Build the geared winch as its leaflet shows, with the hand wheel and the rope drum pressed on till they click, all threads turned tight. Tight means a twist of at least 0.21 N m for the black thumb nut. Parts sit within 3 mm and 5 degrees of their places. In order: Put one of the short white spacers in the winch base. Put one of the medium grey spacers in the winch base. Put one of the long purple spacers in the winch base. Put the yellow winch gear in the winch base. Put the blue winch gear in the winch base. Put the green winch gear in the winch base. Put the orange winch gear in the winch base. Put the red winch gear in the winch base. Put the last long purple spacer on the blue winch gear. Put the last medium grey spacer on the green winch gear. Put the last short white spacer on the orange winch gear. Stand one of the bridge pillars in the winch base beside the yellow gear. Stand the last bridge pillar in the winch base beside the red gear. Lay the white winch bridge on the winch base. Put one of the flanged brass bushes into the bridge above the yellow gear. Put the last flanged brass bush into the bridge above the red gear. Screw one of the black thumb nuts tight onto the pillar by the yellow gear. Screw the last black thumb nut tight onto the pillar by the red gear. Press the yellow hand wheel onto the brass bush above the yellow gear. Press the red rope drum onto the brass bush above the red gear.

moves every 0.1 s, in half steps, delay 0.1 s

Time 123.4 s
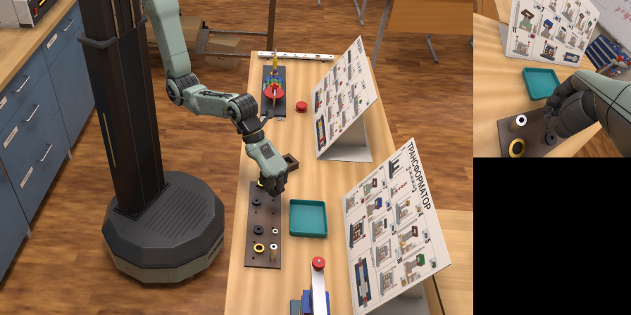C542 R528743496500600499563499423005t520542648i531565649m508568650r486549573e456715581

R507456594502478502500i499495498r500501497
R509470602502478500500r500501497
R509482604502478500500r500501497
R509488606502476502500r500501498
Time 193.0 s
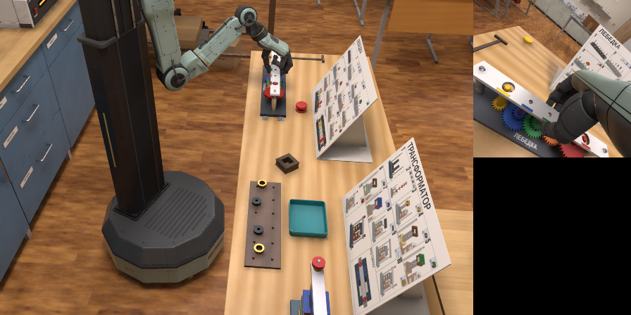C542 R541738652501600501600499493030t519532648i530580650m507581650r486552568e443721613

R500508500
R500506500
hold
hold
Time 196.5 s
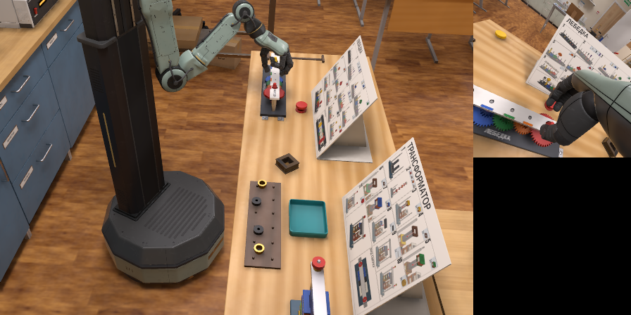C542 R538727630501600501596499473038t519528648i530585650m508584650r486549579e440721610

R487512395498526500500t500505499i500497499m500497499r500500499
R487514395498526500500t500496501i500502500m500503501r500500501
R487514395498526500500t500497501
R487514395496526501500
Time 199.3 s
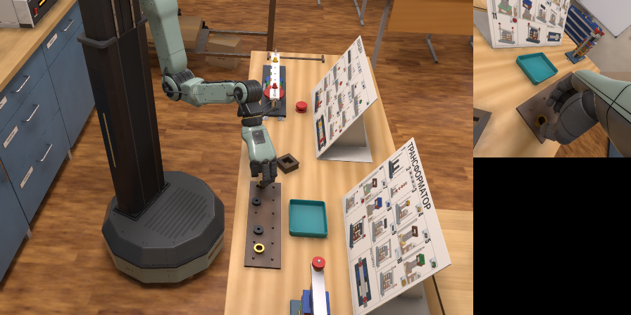C542 R523749510500600500529500404037t519528649i530584649m508584650r486549579e450719594

R500530500t500502500m500498500
R500526500t500506500i500497501m500495500
R500518502m500495500
R500510502t500505500i500496500m500495500
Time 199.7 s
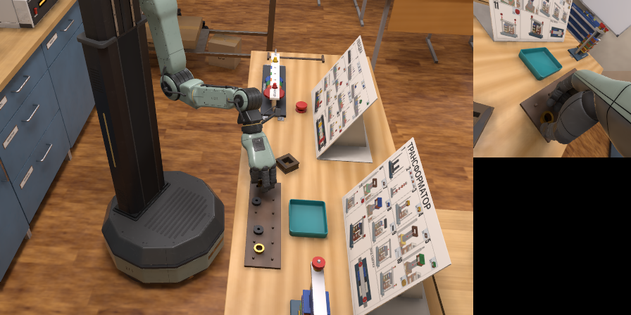C542 R523755510500600500529500404031t520532649i530583650m508581650r486549579e449719595

Rt500498500i500494500m500495500
Ri500494500m500495500
Ri500494500m500495500
Ri500494500m500495500
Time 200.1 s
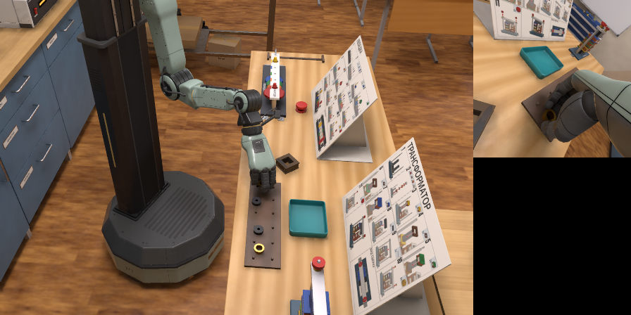C542 R523756510500600500529500404025t520532649i530577650m508576650r486549579e449719596

Ri500494500m500494500
Ri500494500m500499500
Rt500506499i500497499m500498499
R500496502t501517496i499494497m499494497r500500498
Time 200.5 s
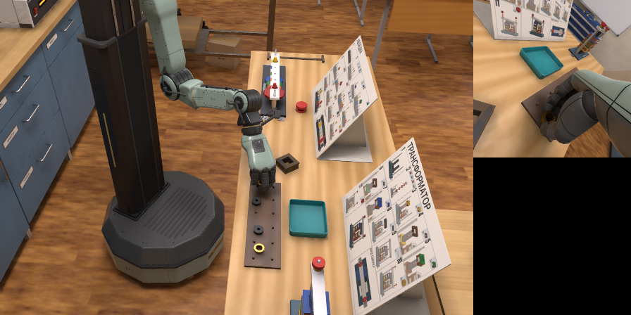C542 R523756510500600500529500404022t519529649i531570651m508571650r486549579e449719596

R501476520500494500500t502522495i498493497m499491496r500500496
R505456544500486500500t502519495i498491497
R510454571500478500500t502519495i498489497m500490496r500500497
R511462593500472500500t502521494i498487496m500489495r500500497
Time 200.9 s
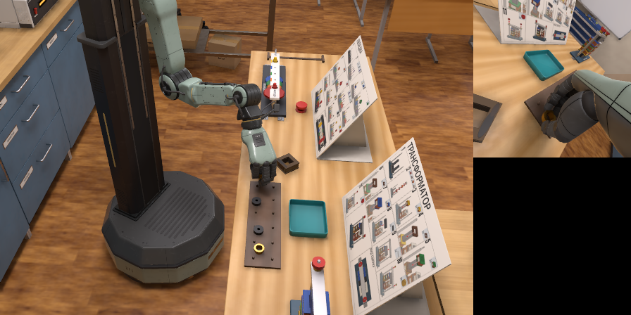C542 R524750517500600499536499407018t519534648i531571650m508571650r486549576e447720599

R511470604502470500500t503524493i498486495m500488495r500500497
R513472605502468500500t503525492m499488494r500501497
R513474605502468502500r500501497
R513476605502468502500r500501497
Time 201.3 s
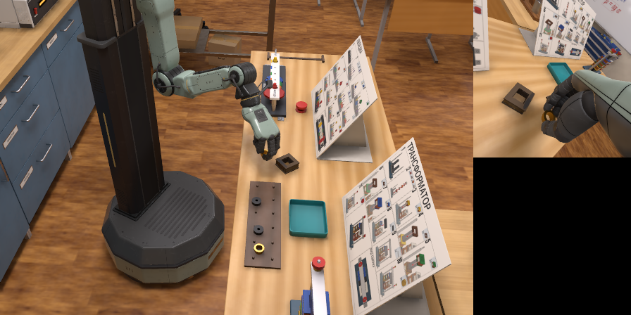C542 R526743540500600499556499417017t519534648i532570650m508570650r486549572e439721606

R513478605502468500500
R513476605502468500500m500489496r500501497
R513476605504468499500
R513476605504468499500
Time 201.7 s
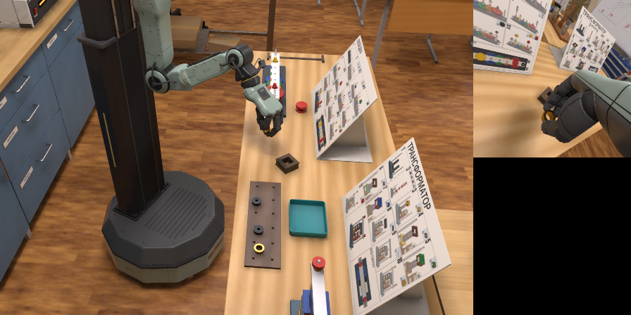C542 R528738560500600498572499431017t519534648i532570650m508570649r486550569e434721609

R513476605502470502500
R514476607502468502500
R514478607502468500500
R513478605502468500500
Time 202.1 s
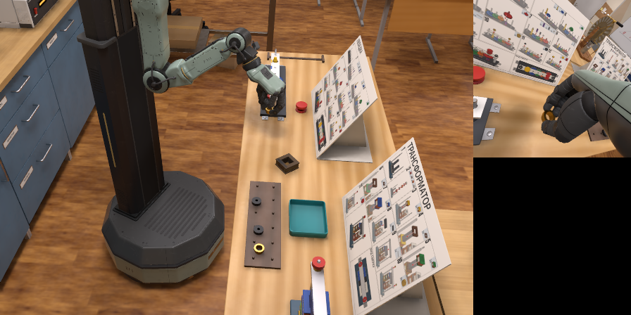C542 R532732586500600499588499452017t519534648i532570650m508570650r486551567e431721609

R513476605504468499500i496486494r500501500
R515476605504468501500
R516476607502468502500
R516474607502468500500
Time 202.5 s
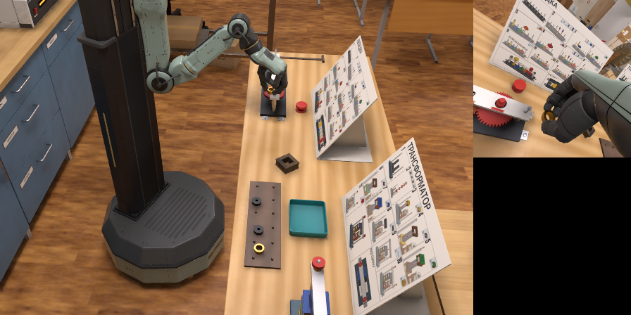C542 R534727609500600499597500475017t520534648i531571650m508570650r486552567e436721609

R514474607502468500500
R513476605502468502500
R513476605504468501500
R516476607504470499500
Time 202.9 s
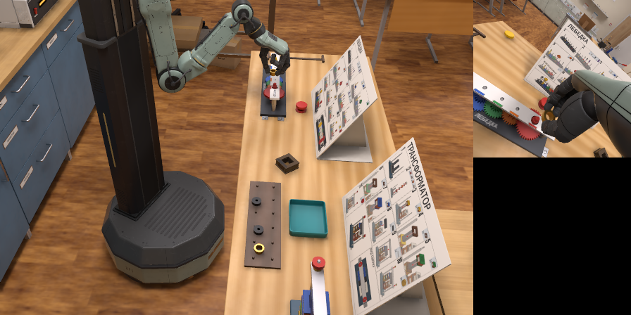C542 R537722633500600499600500498017t520534648i531571650m508570650r486552567e446721612

R514478609502470500500
R514482607502468502500
R514490607502468502500
R513504605502468500500
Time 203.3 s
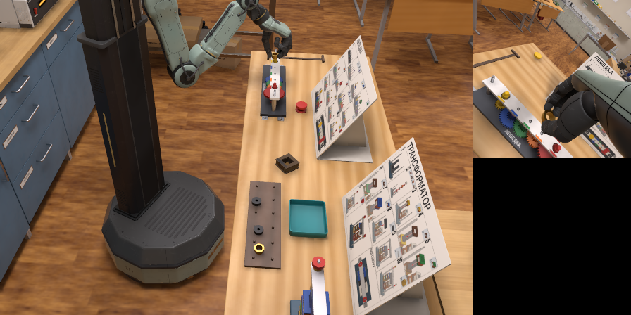C542 R540718656500600499598500522017t520534648i531571650m508570650r486552567e456718619

R514528597502470500500
R512548583502474500500
R507560554502482500500
R502558526504488499500
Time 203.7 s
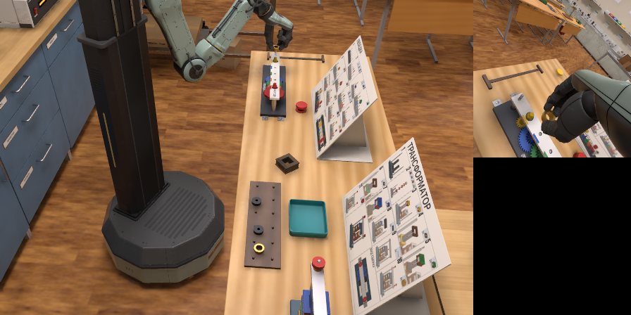C542 R542725676499600498591501541017t520534648i531571650m508570650r486552567e458718623

R501536508
hold
hold
hold
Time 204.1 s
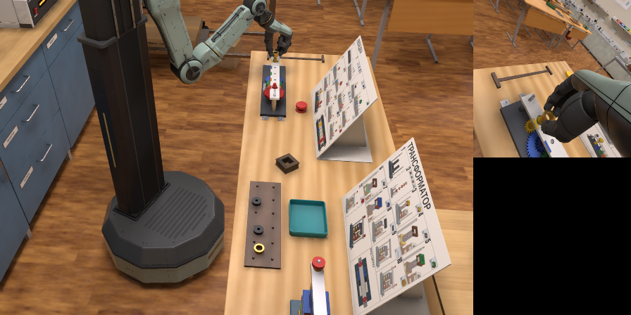C542 R543731678500600500589500545017t520534648i531571650m508570650r486552567e455718621

hold
R500500500
R502504502
R503508504
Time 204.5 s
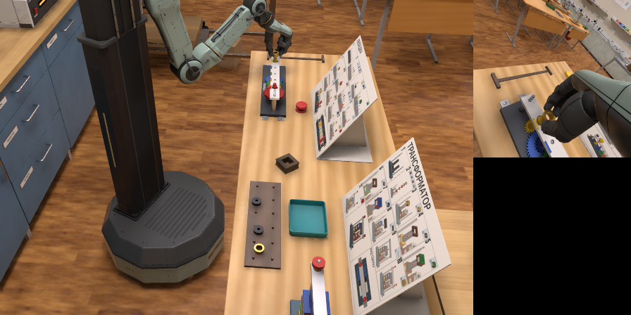C542 R543732678500600500590500545017t520534648i531571650m508570650r486552567e455718621

R503510504
R502510502
R500508500
R500508498
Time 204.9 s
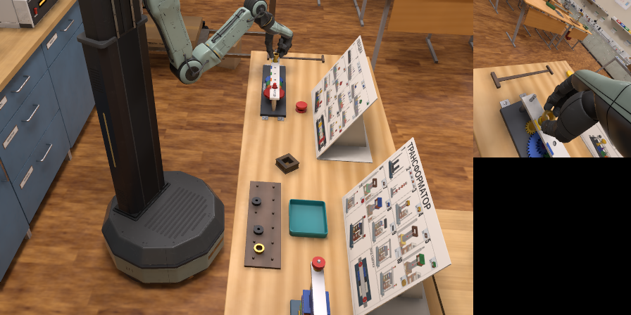C542 R543734679500600500590500545017t520534648i531571650m508570650r486552567e455718621

R500506498
hold
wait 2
R498500500
hold
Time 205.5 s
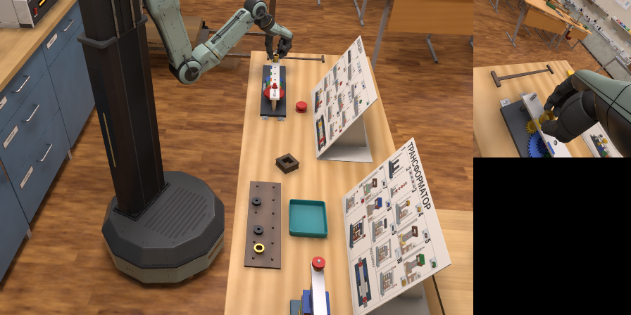C542 R543735678500600500590500545017t520534648i531571650m508570650r486552567e454719621

R500502500
R500504500
R500506500
R500508500
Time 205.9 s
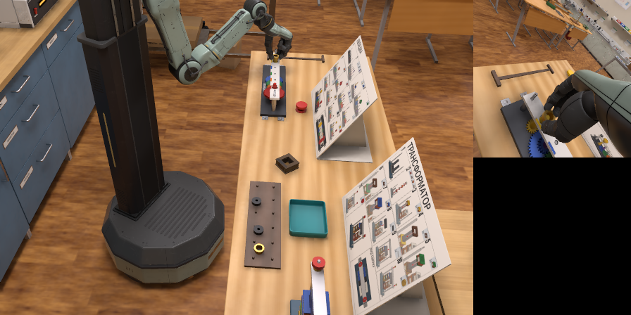C542 R543736678500600500590500545017t520534648i531571650m508570650r486552567e454719620

R500508498
R498506498
R500506500
R500506500
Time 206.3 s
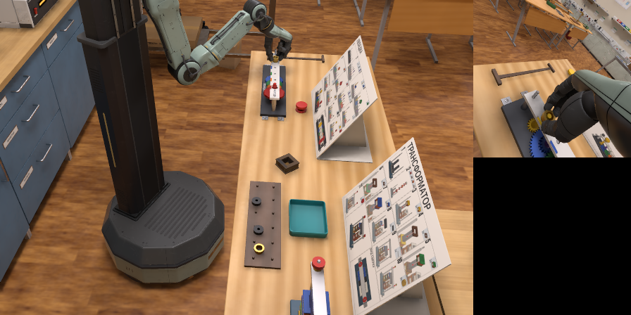C542 R543737678500600500590500545017t520534648i531571650m508570650r486552567e453719620

R500504500
R500504500
R500504500
R500504500
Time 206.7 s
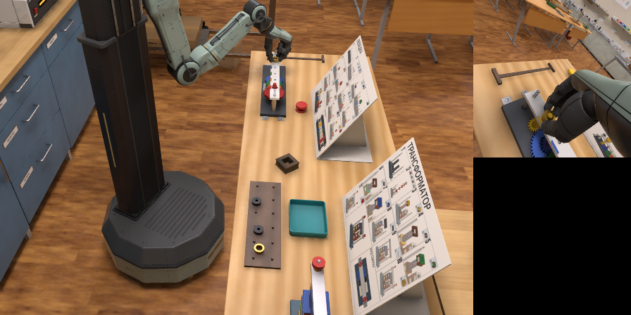C542 R543738678500600500590500545017t520534648i531571650m508570650r486552567e453719620

hold
R500504500
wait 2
Rt501515496i498491497m500493497
R500502500t500503500i500498500m500499500
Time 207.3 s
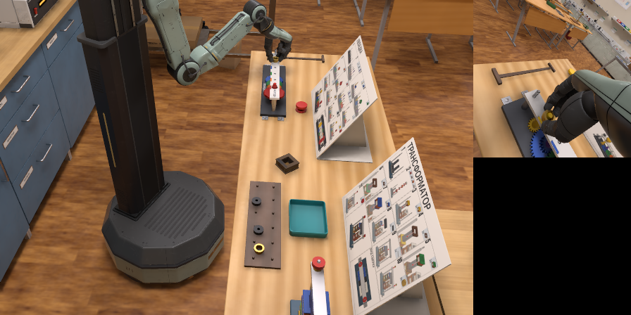C542 R543738678500600500590500545018t520534648i531571650m508570650r486552567e453719620

Rt500499500i500501500m500501500
hold
Rt500500499i499501499m500501499
Rt500499500
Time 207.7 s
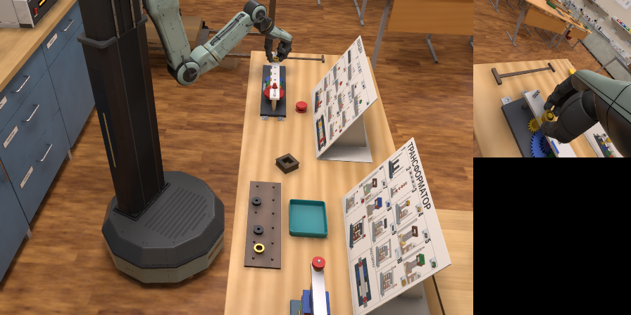C542 R543738678500600500590500545021t519532649i531573650m508571650r486552567e453719620

Rt500496500i500504500m500504500
Rt500493500i500511500m500511500r500498505
Ri500513500m500514500r500497508
Rt500498500i500511500m500508500r500497508
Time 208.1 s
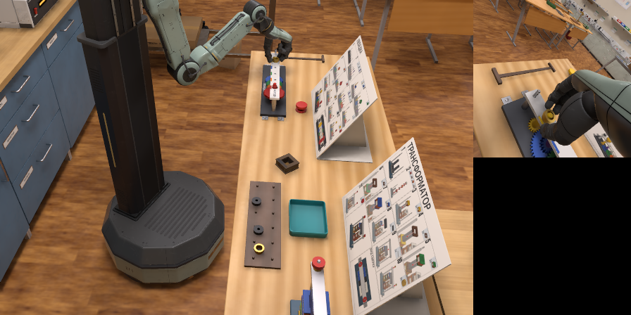C542 R543738678500600500590500545034t519527648i531580650m508579650r486550570e453719620

Rt500502500i500506500m500502500r500499506
R500498500t500503500i500501500m500498500r500500504
R498494498i500501500m500499500r500500503
R497494496t500504500i500496500m500497500
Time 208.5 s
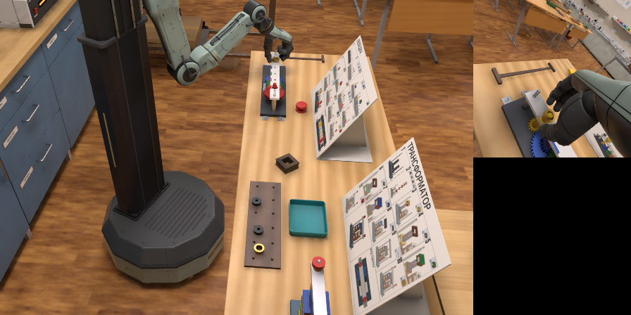C542 R543738678500600500590500545039t519527648i531588650m508584650r486548578e453719620

Rt500504500i500496500m500495500
R500500500i500496500
Rt500503500i500496500m500495500
Rt500503500i500496500m500495500
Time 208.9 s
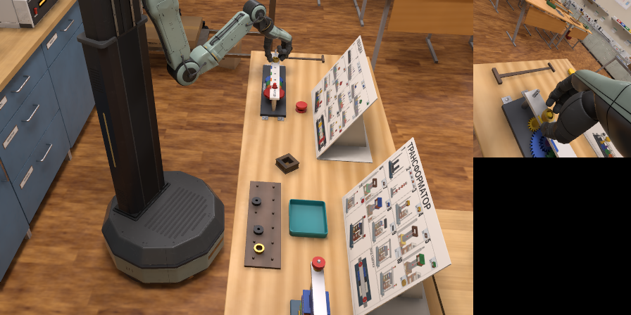C542 R543738678500600500590500545030t520532648i531583650m508578650r486548579e453719619

Rt500503500i500496500m500495500
Rt500503500i500496500m500495500
R500498500t500503500i500496500m500501500
Rt500504500i500496500
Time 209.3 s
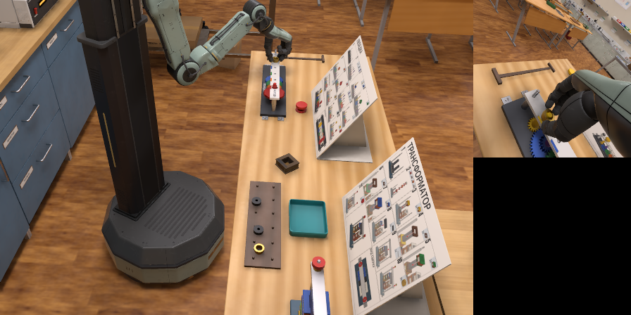C542 R543738678500600500590500545023t520535649i531578650m508575651r486548579e453719620

Rt500499500i500495500m500501499
Rt500505498i499497499m500495498
Rt501515496i499494498m500491497r500501497
Rt502522493i498492497m500489496r500500496
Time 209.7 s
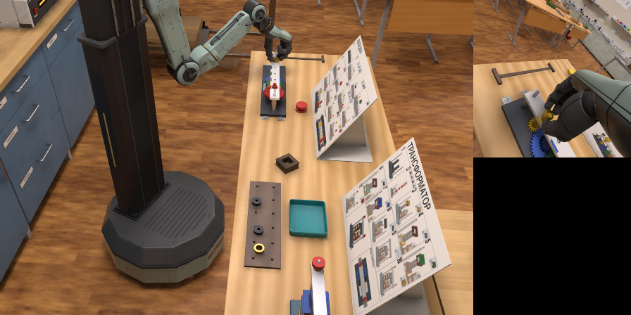C542 R543738678500600500590500545020t520536648i531576650m508574649r486548579e453719620

Rt502517496i499493498m500492498
R498500500497500496500i499492498r500500497
R498500500496500490500m499492497r500500497
Rt501517494i499491497m499491496r500500497
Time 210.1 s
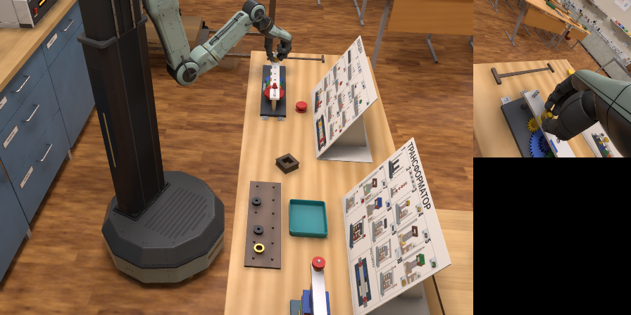C542 R543737678504600499589497545017t520538648i531575650m508573650r486549574e451719619

R498504500500500498500t501520493i498491497m499491496r500501497
R500506500t501515495i498493497m500493497r500501497
R500508500t501517495i498492498r500501497
Rt502519493i499491497m500491496r500501497
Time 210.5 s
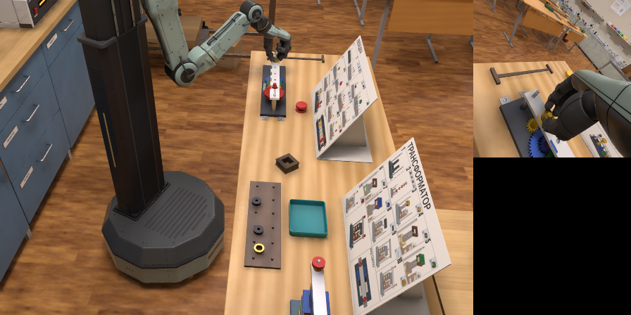C542 R543737678505600499589496545016t520538648i530575649m507572649r486549571e451719619

R500500500500500500500t502523492i499489497m500490496
Rt502522492r500502498
hold
Ri498490497
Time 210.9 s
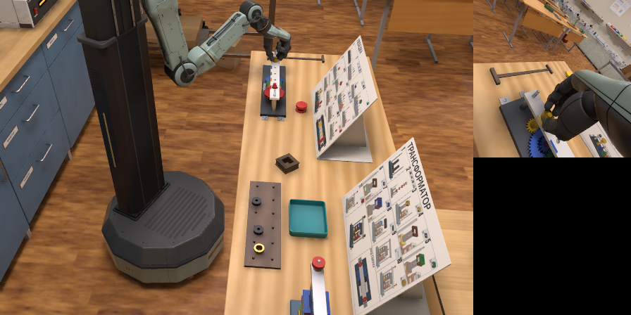C542 R543737678505600499589496545016t520539648i531574649m508572649r486552567e450720619

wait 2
R500500500t501515495i498493498m500493497
Rt500505499i500498499m500498499
Rt500499500i501500500m500501500
Ri500501500
Rm500501500
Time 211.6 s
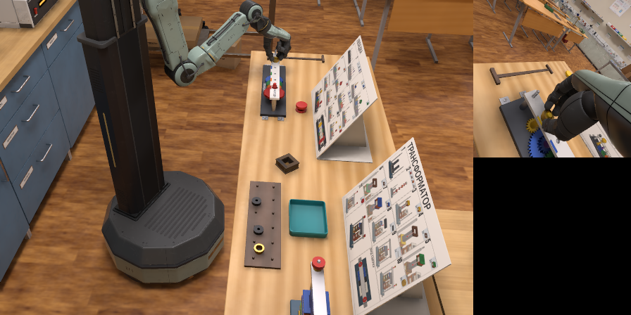C542 R543737678505600499589496545018t520537648i532575650m508573649r486552567e450720619

Rt500500499i499501500m500502500
Rt500497500i500503500m500504500
Rt500492500i500508500m500510500r500498504
Rr500499506
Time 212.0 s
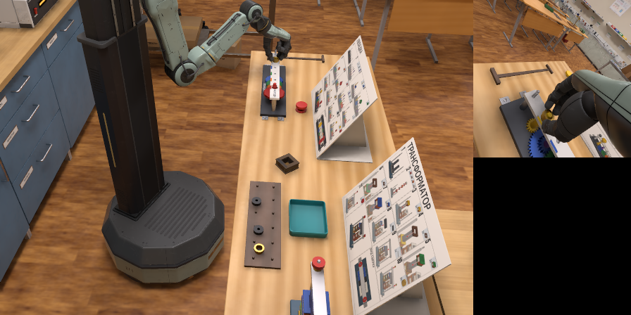C542 R543737678505600499589496545022t520536648i531577650m508575649r486552567e451719619

Ri500504500r500499506
R500498500500500502500r500499507
R502500500501500508500
R502502498502500510500t500502501i500498501m500498501r500499505
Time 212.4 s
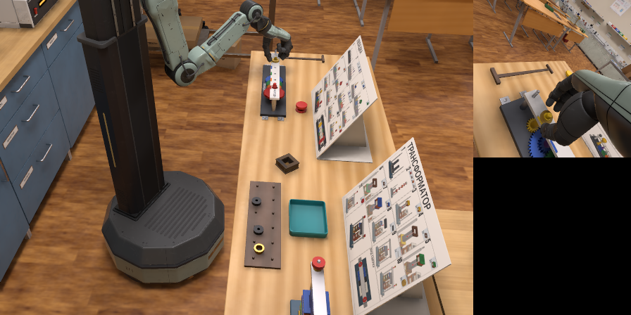C542 R543737678504600499589497545036t520529648i531584650m508584649r486549576e452719619

R502502498t500503501i500496501m500496501r500499503
Rt500504501i500495500m500496500
R500500500t500505500i500492499m501494499
Rt500505500i500493500m501494500
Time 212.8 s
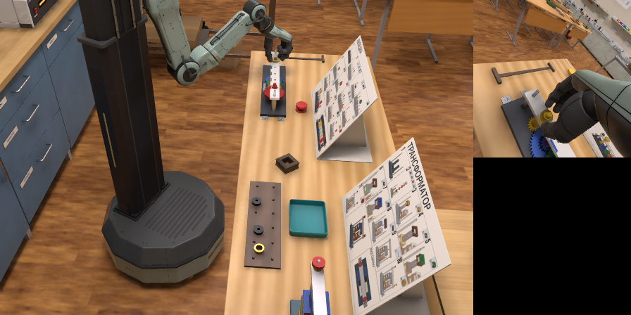C542 R543738678500600500590500545029t520532649i531579650m508580650r487548580e453719620

Rt500505500i499494500m500495500
Rt500504500i499494500m500495500
R500498500t499500500i500499500m500495500
Rm500495500
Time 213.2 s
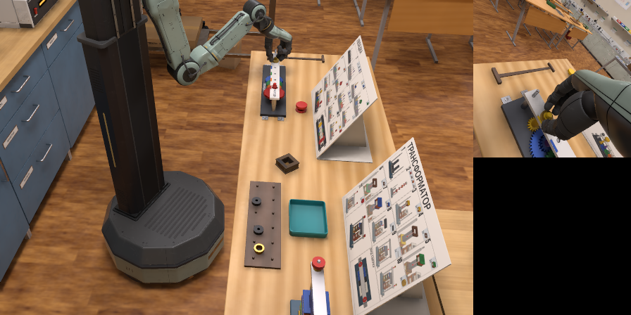C542 R543738678500600500590500545018t520536649i531573651m508573650r487548580e453719620

R500498500i500500499m500495500
Rt500504499i499496499m500499499
Rt501512497i499493498m499497498r500500497
Rt501513496i499493498m499496497r500500496
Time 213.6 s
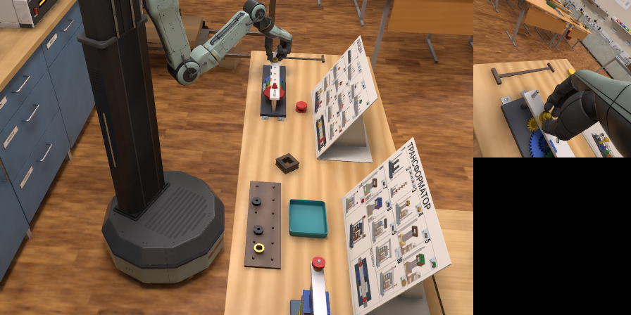C542 R543737678500600500590500545015t519536649i531572650m508569650r487548580e453719620

Rt501509498i500496499m500497499r500500497
Rt500500499i500503500m500503500r500500501
R498500500t500491501i501511501m500511501r500500503
Rt500487502i501513501m500514501r500500503
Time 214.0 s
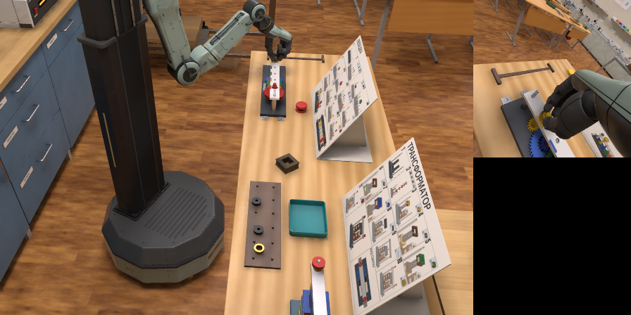C542 R543737678500600500590500545009t520542647i530569649m508570649r487548577e453719620

Ri500512501
Rt500494500
Ri499502500
hold
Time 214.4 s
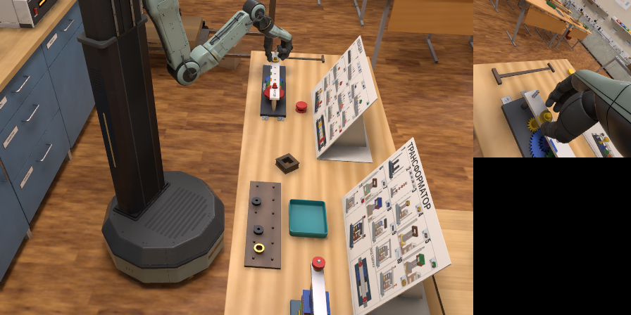C542 R543737678500600500590500545034t520530649i531583650m508583650r487548580e453719620

R499488494t500499500
R499460480500502500500i500501500m500501500
R497442458500506500500
R492450428500512500500
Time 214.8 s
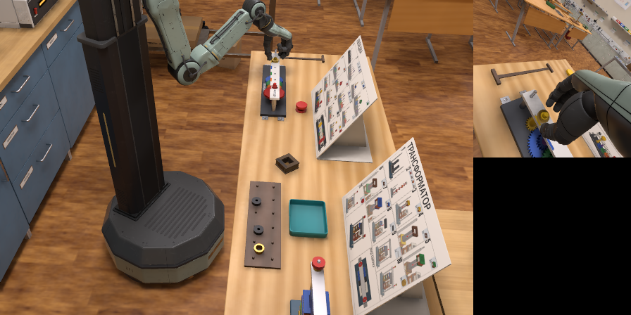C542 R542731675500600500590500543036t519529648i530584650m508584650r487548580e454719620

R488470405500514500500
R489486394498514500500
R488496392498514502500
R488502392498514502500
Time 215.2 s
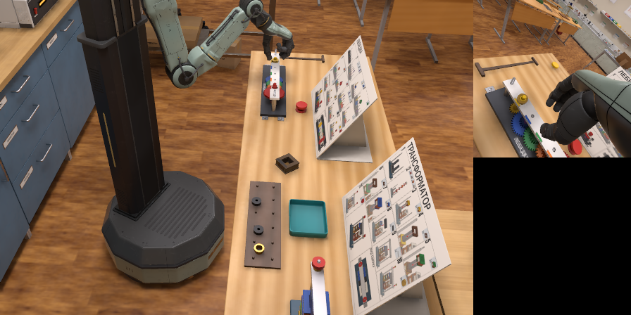C542 R540725654501600500594499534037t519529648i530584650m508584650r487548580e448720613

R488506392498514500500
R486508393498514500500
R486508393498514500500
R488508392498514500500
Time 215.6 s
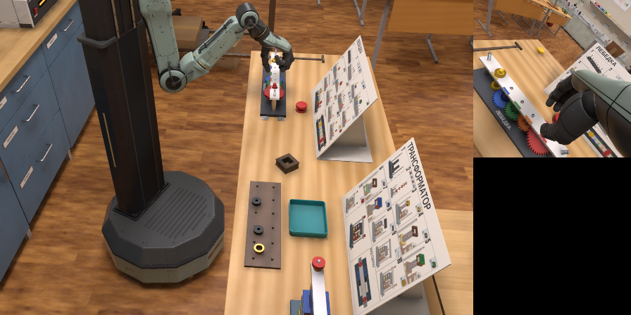C542 R538726631501600501597499524037t519529648i530584650m508584650r487548580e440721609

R488510392498514502500
R488510392498514502500
R488508390496514501500
R488508392496514501500
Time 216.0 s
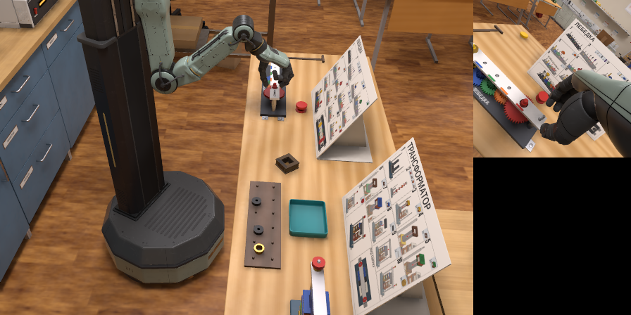C542 R535728610500600501599500515037t519529648i530584650m508584650r487548580e437721608

R488508392498514500500
R488508392498514500500
R488508392498514500500
R488508392498514500500
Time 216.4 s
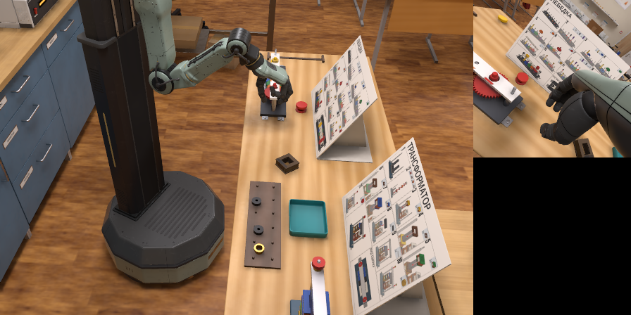C542 R532730583500600501600500504037t519529648i530584650m508584650r487548580e439721607

R488508392498514500500
R490508392498514500500
R490508392498514502500
R488508392496514503500
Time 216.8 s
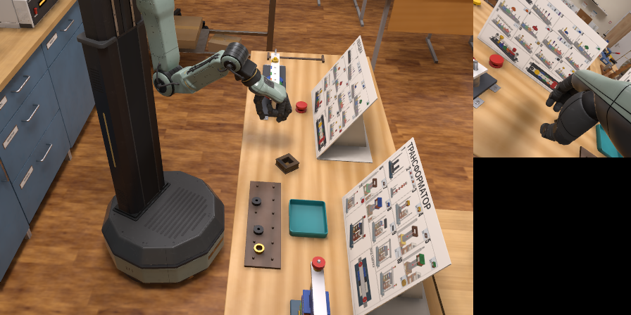C542 R530731560501600501600499493037t519529648i530584650m508584650r487548580e444720601

R488508392496514501500
R488508392498514500500
R489506394498514500500
R489506394498514500500
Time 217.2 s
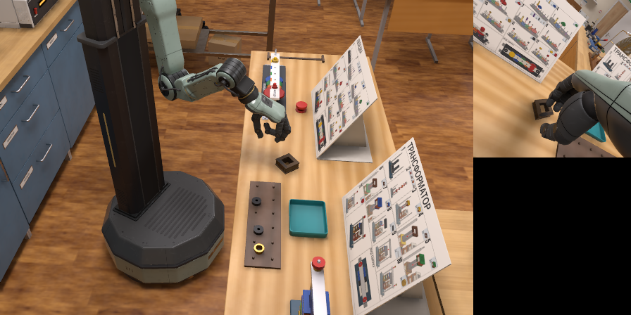C542 R527733536500600501599500483037t519529648i530584650m508584650r487548580e449719591

R489508394498516500500
R490508392498516500500
R488506392498514500500
R488506392498514500500
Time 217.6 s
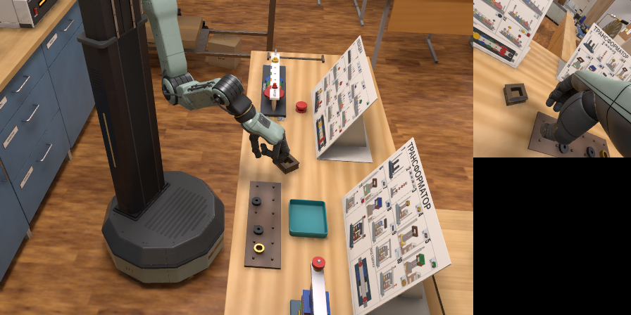C542 R525735512500600501596500472037t519529648i530584650m508584650r487548580e454715579

R488508392496514501500
R488508392496514501500
R489506394498514500500
R491506394498514500500
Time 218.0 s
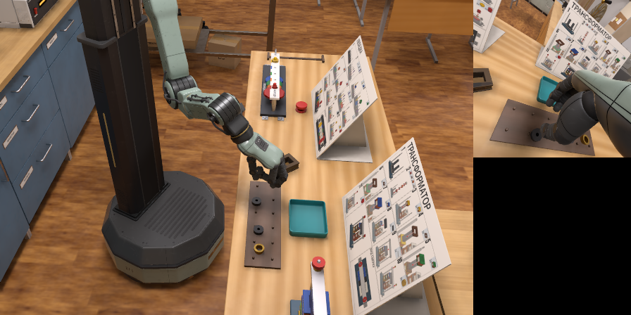C542 R523736491500600501593500464037t519529648i530584650m508584650r487548580e456711568

R491508394498514498500
R491510394498514498500
R489514396498514500500
R490520400496514501500
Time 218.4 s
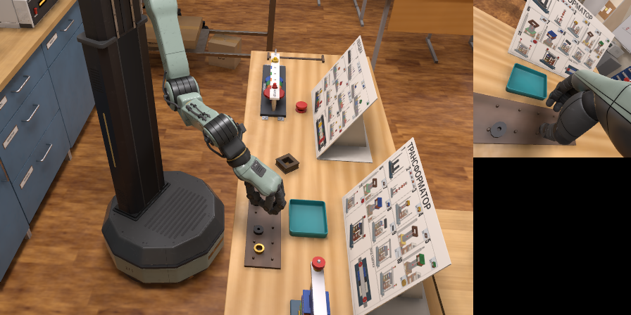C542 R520738465500600501588501453037t519529648i530584650m508584650r487548580e459699549

R491526410496514499500
R495534434496510499500
R497534458496506501500
R499520482498504500500
